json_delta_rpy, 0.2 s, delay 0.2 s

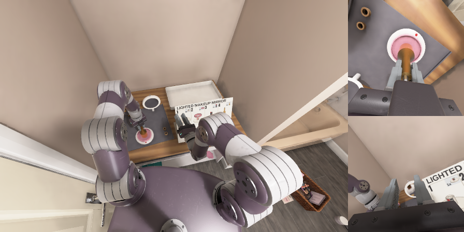R 440 31 330, 86 51 9, 50 -77 -39, 36. L 442 296 146, 0 0 -100, -73 68 0, 21. Base. Camera 15 10 929, 58 7 -81, 13 -99 0

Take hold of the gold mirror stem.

{"left": {"rotation": {"roll": 0.0, "pitch": 0.0, "yaw": -0.2}, "grip": 0.36}}
